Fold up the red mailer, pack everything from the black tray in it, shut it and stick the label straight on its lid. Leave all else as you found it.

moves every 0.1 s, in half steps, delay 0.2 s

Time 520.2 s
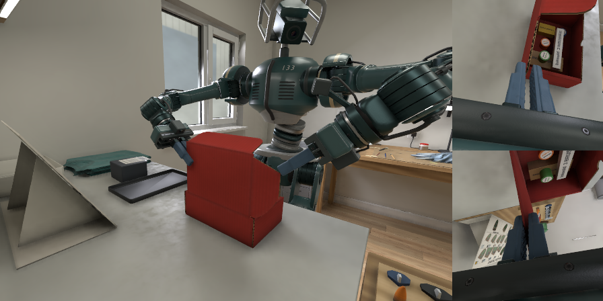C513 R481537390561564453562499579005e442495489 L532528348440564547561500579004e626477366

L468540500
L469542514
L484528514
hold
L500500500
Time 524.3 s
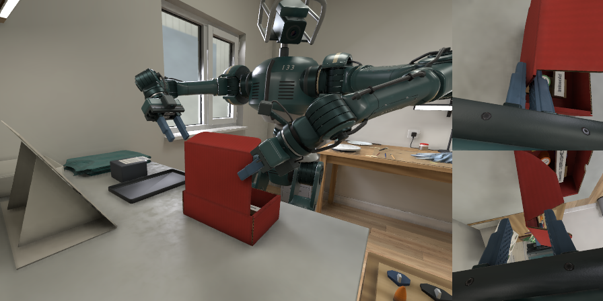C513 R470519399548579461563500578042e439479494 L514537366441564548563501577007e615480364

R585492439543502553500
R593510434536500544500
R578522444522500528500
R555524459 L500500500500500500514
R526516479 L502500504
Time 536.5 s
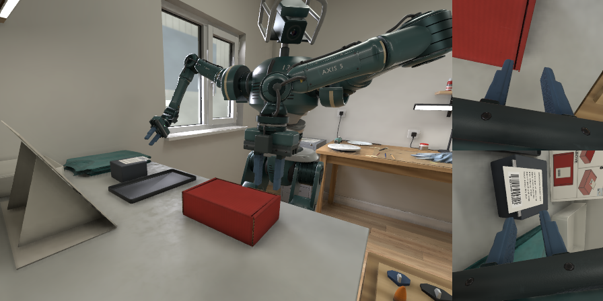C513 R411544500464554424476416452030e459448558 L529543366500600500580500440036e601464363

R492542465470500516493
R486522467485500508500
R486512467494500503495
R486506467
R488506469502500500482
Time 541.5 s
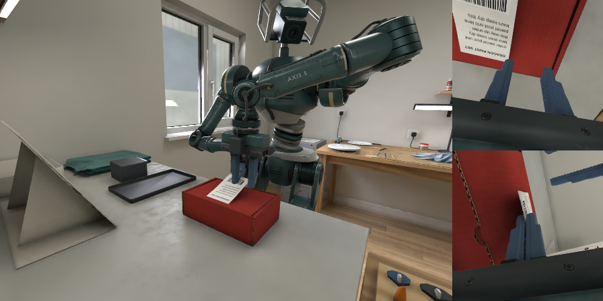C513 R512553398469531410481405474000e474540497 L513547377500600500580500440036e586466365

L468552522
R502502500 L487546508
L496536502
L500524500
hold
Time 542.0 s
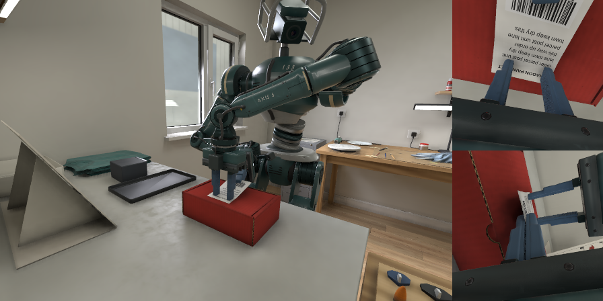C513 R513556399468525408485403479000e475541499 L503560384500600500581500441037e571474370

hold
hold
hold
R500498500500500500513
hold
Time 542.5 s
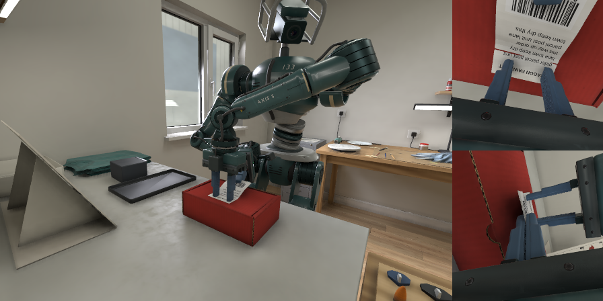C513 R513556399468525409485403479000e475541499 L503560384500600499581500441037e571475370

hold
hold
R500502500500500498500
hold
R504498514500500500506
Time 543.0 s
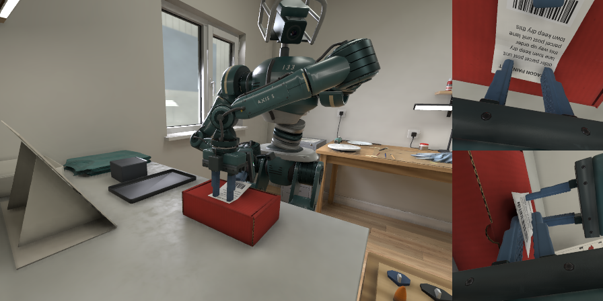C513 R513555399468525409485403479013e475541499 L503560384500600499581500441037e571475370

R510492535
R498484553500492500513
R469472562500478500500e426454566
R441462564500468500512e392416586 L502504504
R429460561500462500500e389388598 L507484507
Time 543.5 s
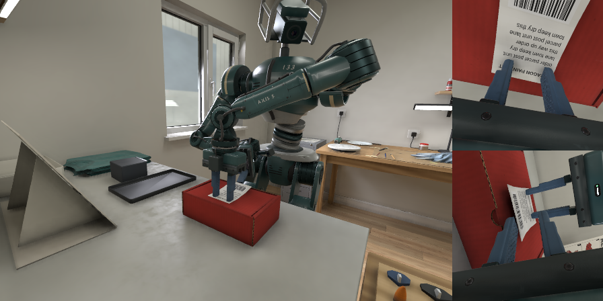C513 R514553408472525407486403478030e473541504 L503560384499600499581500441037e571475370

R434462553500464500507e411384598 L517474522e511474495
R449468543498470500500e443400580 L531480542
R469480526498482500500 L531504542
R485492510500492500500 L519528522
R496498500 L504532503
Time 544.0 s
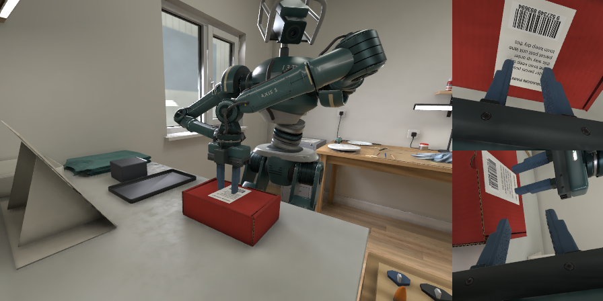C513 R498543422500525403492403475045e450515527 L508557390500600500580500441036e573471369

L500520500
hold
hold
L500500504
L505480507
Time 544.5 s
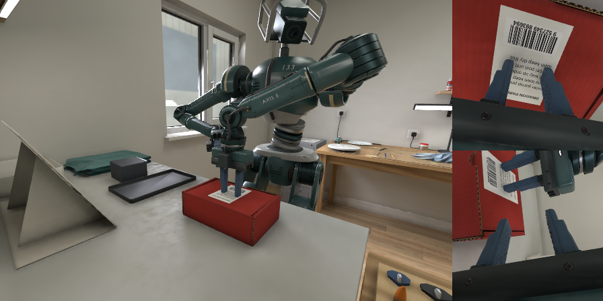C513 R497543422502525403492403475045e449512530 L509560391500600499581500441037e574473369

L515472522
L530480543
L531506542e508492497
L519530522e498506500
L505532505
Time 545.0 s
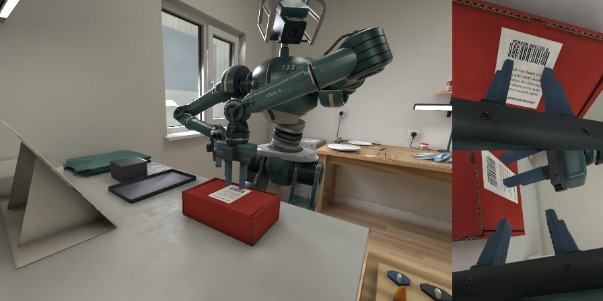C513 R497543422502525403492403475045e449512530 L513556398500600500580500441036e575470368

L500520502
hold
hold
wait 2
L503464496502500500508
L512424486502500500518
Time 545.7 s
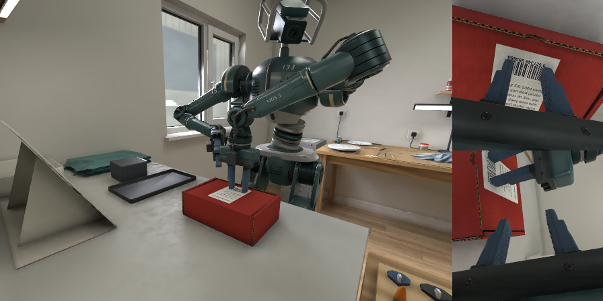C513 R497543422502525403492403475045e449512530 L515560399500600499581500441037e575471368

L531402458
L552408433500500500516e589446483
L562414416e603454485
L564424413500502500507e604468491
L555438425e584478498
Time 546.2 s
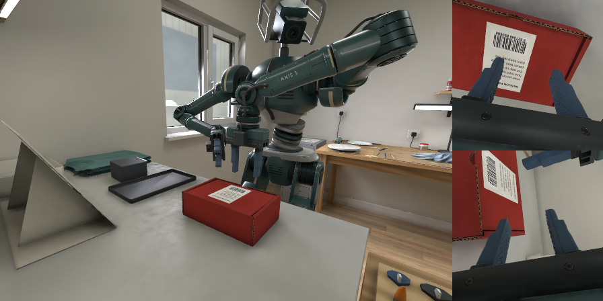C513 R497543422502525403492403475045e449512530 L521543391500600500581500441064e587462366

L543454442e561484503
L522476469
L509492489
hold
hold
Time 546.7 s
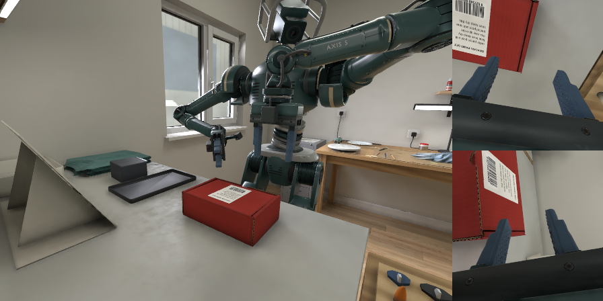C513 R497543422502525403492403475045e449512530 L533529374499600500580500440071e607456365

hold
hold
hold
hold
hold
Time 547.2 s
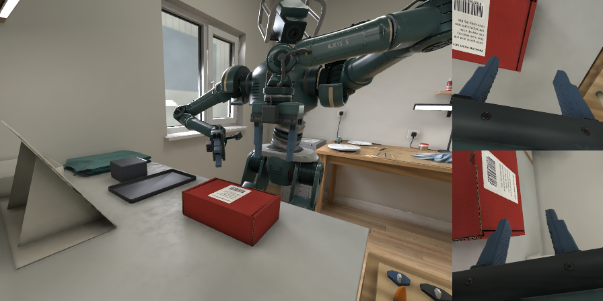C513 R497543422502525403492403475045e449512530 L533528374500600500580500440071e607456365

hold
hold
hold
hold
hold
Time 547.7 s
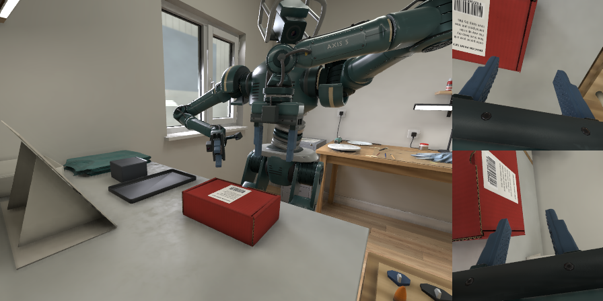C513 R497543422502525403492403475045e449512530 L533528374500600500580500440071e606456365

done
